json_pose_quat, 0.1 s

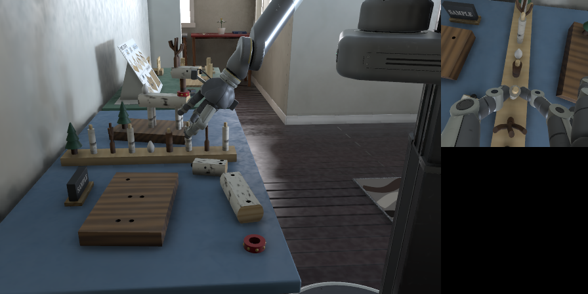R 559 -42 93, 57 27 -78, 43 -90 0, 12, tips 0 -19 175, 30 116 165, 0 16 177, -30 114 166. Camera 164 927 438, 28 -89 -36, -96 -30 0
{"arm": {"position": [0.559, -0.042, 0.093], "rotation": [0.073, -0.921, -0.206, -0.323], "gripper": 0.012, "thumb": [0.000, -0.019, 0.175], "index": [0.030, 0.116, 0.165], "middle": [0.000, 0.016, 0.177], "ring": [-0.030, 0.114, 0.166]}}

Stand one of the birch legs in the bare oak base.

{"arm": {"position": [0.558, -0.036, 0.113], "rotation": [0.072, -0.921, -0.207, -0.324], "gripper": 0.000, "thumb": [0.000, 0.004, 0.165], "index": [0.030, 0.109, 0.169], "middle": [0.000, -0.019, 0.158], "ring": [-0.030, 0.109, 0.169]}}
